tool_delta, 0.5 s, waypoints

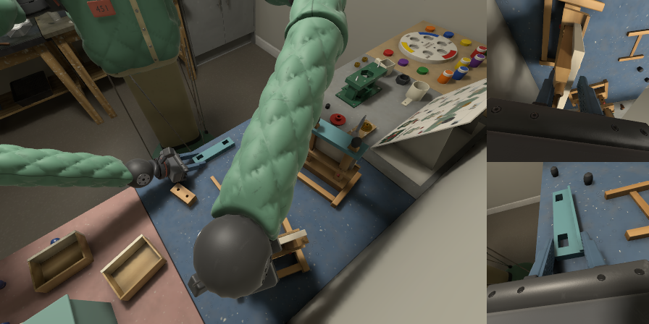R -190 675 461, 72 45 52, 59 0 -81, 41. L 13 475 109, 18 95 25, -31 -18 93, 32. Camera 691, -4 83 55, 100 4 0

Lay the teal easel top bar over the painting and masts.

R516502491500500499490 L500502480
